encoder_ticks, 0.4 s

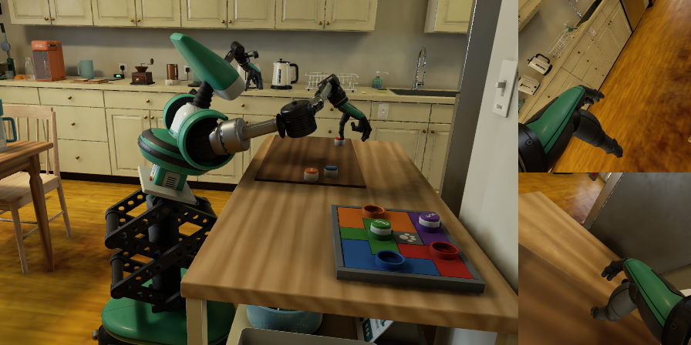R joints 131 35 -91 84 69 -93 73, 676 -172 947, 0 -2 -100, 89 -46 1, 64, tips 15 7 124, 24 86 126, 7 86 125, -10 40 66, -21 39 60. L joints 111 76 -41 91 65 -109 29, 510 510 1057, 0 0 -100, -87 -49 0, 96, tips 15 12 123, 21 -106 124, 4 -106 125, -12 -107 122, -28 -104 102. Torso joints 87. Base. Camera -160 -1423 1284, 33 89 -32, 94 -34 2
3540,2444,1008,3004,2834,991,2878,64,15,7,124,24,86,126,7,86,125,-10,40,66,-21,39,60,3316,2913,1584,3082,2783,803,2375,96,15,12,123,21,-106,124,4,-106,125,-12,-107,122,-28,-104,102,87,0,0,2048

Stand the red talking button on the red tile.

3520,2244,1020,2824,2827,1025,2855,63,15,7,124,23,86,125,7,85,125,-10,40,66,-21,39,60,3315,2914,1584,3082,2783,804,2375,96,15,12,123,21,-106,124,4,-106,125,-12,-107,122,-28,-104,102,87,0,0,2048
